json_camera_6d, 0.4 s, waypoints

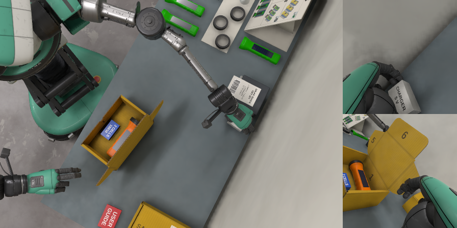R -351 204 1169, 42 10 90, 90 -19 -39, 73, tips 15 3 125, 23 91 126, 6 91 125, -10 41 66, -21 39 60. L 252 36 1331, 8 12 99, -80 -58 14, 71, tips 15 -3 125, 24 -89 126, 6 -89 125, -10 -40 66, -21 -39 60. Base. Camera 1339, 0 -17 -99
{"right": {"position": [-0.351, 0.204, 1.169], "rotation": [-0.132, -0.977, 0.170, 0.900, -0.190, -0.393], "gripper": 0.073, "thumb": [0.015, 0.003, 0.125], "index": [0.023, 0.091, 0.126], "middle": [0.006, 0.091, 0.125], "ring": [-0.010, 0.041, 0.066], "little": [-0.021, 0.039, 0.060]}, "left": {"position": [0.252, 0.036, 1.331], "rotation": [-0.593, 0.804, -0.046, -0.801, -0.583, 0.137], "gripper": 0.071, "thumb": [0.015, -0.003, 0.125], "index": [0.024, -0.089, 0.126], "middle": [0.006, -0.089, 0.125], "ring": [-0.010, -0.040, 0.066], "little": [-0.021, -0.039, 0.060]}, "base": [0.000, 0.000, 0.000]}

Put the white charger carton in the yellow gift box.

{"right": {"position": [-0.351, 0.204, 1.169], "rotation": [-0.132, -0.977, 0.170, 0.899, -0.190, -0.394], "gripper": 0.073, "thumb": [0.015, 0.003, 0.125], "index": [0.023, 0.091, 0.126], "middle": [0.006, 0.091, 0.125], "ring": [-0.010, 0.041, 0.066], "little": [-0.020, 0.039, 0.060]}, "left": {"position": [0.251, 0.037, 1.332], "rotation": [-0.593, 0.804, -0.046, -0.801, -0.582, 0.137], "gripper": 0.043, "thumb": [0.015, -0.008, 0.124], "index": [0.024, -0.084, 0.126], "middle": [0.006, -0.081, 0.126], "ring": [-0.010, -0.040, 0.066], "little": [-0.021, -0.039, 0.060]}, "base": [0.000, 0.000, 0.000]}
